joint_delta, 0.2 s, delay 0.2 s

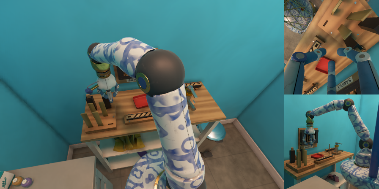R joints -20 24 9 89 -4 68 22, 487 216 195, 0 -1 -100, 99 14 -1, 29, tips 0 -22 147, 19 11 146, -20 11 146. Torso joints 525. Base. Camera 18 137 708, 66 -12 -74, -18 -98 0

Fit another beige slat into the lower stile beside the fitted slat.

R435558492417496518639499t500500499i500500500m500500500 B500500500
